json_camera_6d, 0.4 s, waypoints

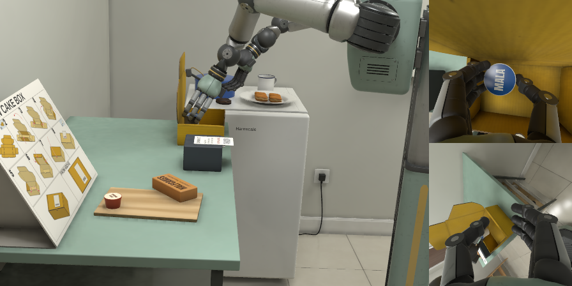R 33 -234 2130, -70 71 -7, 54 59 60, 40, tips 0 -30 145, 23 28 147, 0 28 147, -23 28 146. L -74 -92 1883, -52 84 14, 2 -15 99, 50, tips 0 34 145, 23 -26 146, 0 -34 147, -23 -28 146. Base. Camera 559, 4 -95 -30
{"right": {"position": [0.033, -0.234, 2.130], "rotation": [-0.466, -0.383, 0.798, 0.541, 0.590, 0.599], "gripper": 0.040, "thumb": [0.000, -0.030, 0.145], "index": [0.023, 0.028, 0.147], "middle": [0.000, 0.028, 0.147], "ring": [-0.023, 0.028, 0.146]}, "left": {"position": [-0.074, -0.092, 1.883], "rotation": [-0.853, -0.519, -0.060, 0.021, -0.148, 0.989], "gripper": 0.050, "thumb": [0.000, 0.034, 0.145], "index": [0.023, -0.026, 0.146], "middle": [0.000, -0.034, 0.147], "ring": [-0.023, -0.028, 0.146]}, "base": [0.000, 0.000, 0.000]}

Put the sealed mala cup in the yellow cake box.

{"right": {"position": [0.034, -0.235, 2.129], "rotation": [-0.466, -0.384, 0.797, 0.540, 0.590, 0.600], "gripper": 0.040, "thumb": [0.000, -0.030, 0.145], "index": [0.023, 0.028, 0.147], "middle": [0.000, 0.028, 0.147], "ring": [-0.023, 0.028, 0.146]}, "left": {"position": [-0.077, -0.054, 1.894], "rotation": [-0.850, -0.524, -0.048, 0.033, -0.145, 0.989], "gripper": 0.035, "thumb": [0.000, 0.032, 0.145], "index": [0.023, -0.026, 0.146], "middle": [0.000, -0.031, 0.147], "ring": [-0.023, -0.028, 0.147]}, "base": [0.000, 0.000, 0.000]}
